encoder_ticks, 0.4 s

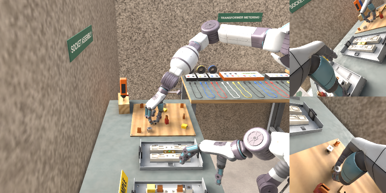R joints 113 43 -124 97 62 -27 42, 758 -158 884, -1 0 -100, 85 53 0, 9, tips 21 37 153, 23 78 155, 9 54 93. L joints 62 89 -70 131 25 -26 50, 557 345 971, 31 -4 -95, -84 45 -30, 119, tips 21 14 152, 30 -130 154, 6 -130 154. Torso joints 515. Base. Camera 698 1068 1592, 9 -91 -41, -100 -9 -1
3330,2538,636,3148,2759,1746,2525,9,21,37,153,23,78,155,9,54,93,2754,3065,1250,3537,2335,1753,2612,119,21,14,152,30,-130,154,6,-130,154,515,0,0,2048

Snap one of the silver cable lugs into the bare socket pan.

3339,2539,633,3151,2777,1748,2505,0,22,45,152,24,71,153,9,54,87,2754,3065,1250,3537,2335,1753,2612,119,21,14,152,30,-130,154,6,-130,154,514,0,0,2048
